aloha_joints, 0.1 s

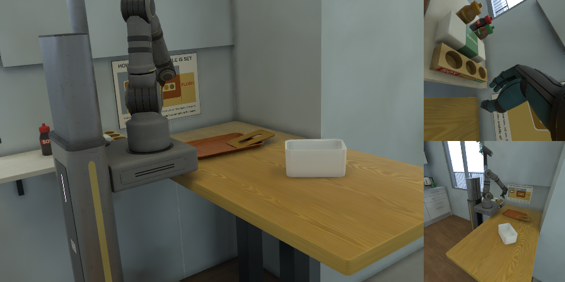R joints -59 -4 -12 141 -110 -51 31, 161 310 112, 9 36 -93, -75 64 18, 30, tips 13 18 105, 17 61 106, 4 60 105. Torso joints 494. Base. Camera -459 -1183 414, 52 81 -26, 83 -55 -6
[-1.032, -0.069, -0.216, 2.468, -1.920, -0.889, 0.537, 0.38, 0.013, 0.018, 0.105, 0.017, 0.061, 0.106, 0.004, 0.060, 0.105, 0.494, 0.000, 0.000, 0.000]

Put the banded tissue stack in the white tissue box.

[-1.113, -0.104, -0.110, 2.450, -2.052, -0.923, 0.613, 0.38, 0.013, 0.017, 0.105, 0.017, 0.061, 0.106, 0.004, 0.060, 0.105, 0.494, 0.000, 0.000, 0.000]
